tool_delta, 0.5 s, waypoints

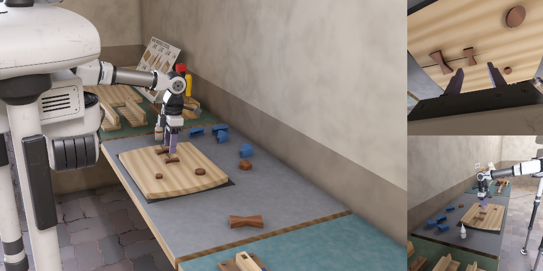R -105 598 1369, -8 100 -2, 34 1 -94, 54. Base. Camera 1535, 1 38 93, 100 -2 0

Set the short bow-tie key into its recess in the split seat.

R463530443500500500500 B500500500
